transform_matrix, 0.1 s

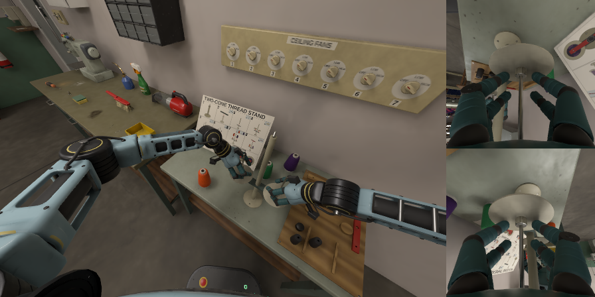R 413 -170 162, 47 40 -79, -65 76 0, 34, tips 18 -25 131, 19 25 131, -19 25 131, -19 -24 131. L 489 -55 163, -1 -61 -79, 100 -1 -1, 34, tips 19 25 131, 19 -25 131, -19 -24 131, -19 25 131. Base. Camera 133 5 673, 68 6 -73, 8 -100 0
right matrix: -0.596 -0.654 0.466 0.413 -0.516 0.756 0.402 -0.170 -0.615 -0.001 -0.788 0.162; gripper: 0.034; thumb: 0.018 -0.025 0.131; index: 0.019 0.025 0.131; middle: -0.019 0.025 0.131; ring: -0.019 -0.024 0.131
left matrix: 0.006 1.000 -0.011 0.489 0.790 -0.011 -0.613 -0.055 -0.613 -0.006 -0.790 0.163; gripper: 0.034; thumb: 0.019 0.025 0.131; index: 0.019 -0.025 0.131; middle: -0.019 -0.024 0.131; ring: -0.019 0.025 0.131
base: 0.000 0.000 0.000

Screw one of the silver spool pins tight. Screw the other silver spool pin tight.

right matrix: -0.596 -0.654 0.466 0.412 -0.516 0.756 0.401 -0.170 -0.615 -0.001 -0.789 0.161; gripper: 0.010; thumb: 0.018 -0.012 0.131; index: 0.019 0.012 0.131; middle: -0.019 0.013 0.131; ring: -0.019 -0.013 0.131
left matrix: 0.005 1.000 -0.011 0.489 0.790 -0.011 -0.613 -0.055 -0.613 -0.006 -0.790 0.162; gripper: 0.012; thumb: 0.019 0.013 0.131; index: 0.019 -0.014 0.131; middle: -0.019 -0.013 0.131; ring: -0.019 0.012 0.131
